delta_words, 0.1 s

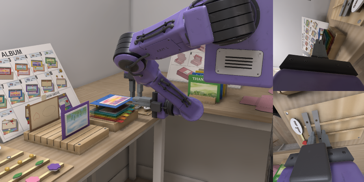R 1 377 1322, 0 100 0, -89 0 46, 24. L 4 346 1142, -89 0 46, 0 100 0, 1. Base. Camera 400, 0 26 97, 100 -1 0

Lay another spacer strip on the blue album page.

R down 20 tipaway 0 L down 7 near 1 close 1 B500500500
